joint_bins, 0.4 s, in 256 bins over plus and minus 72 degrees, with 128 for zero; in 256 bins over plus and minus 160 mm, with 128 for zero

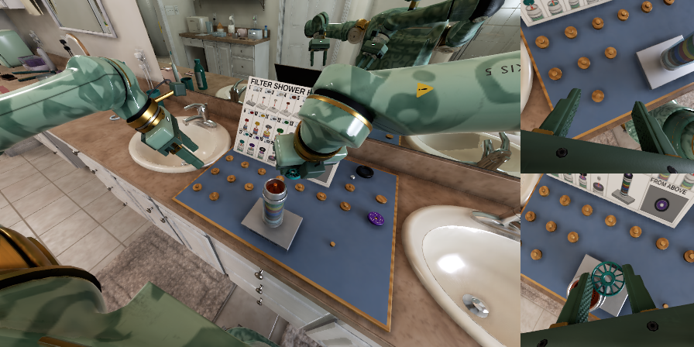R joints 126 7 -102 107 -115 75 51, 448 84 222, 40 26 -88, 53 -85 0, 38. L joints -13 87 35 130 123 -88 -156, 408 333 207, 35 -32 -88, -66 -75 1, 64. Torso joints 296. Base. Camera 157 34 494, 64 29 -71, 42 -91 0

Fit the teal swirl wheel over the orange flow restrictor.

128 120 130 129 125 130 137 79 128 128 128 128 128 128 128 148 128 128 128 128
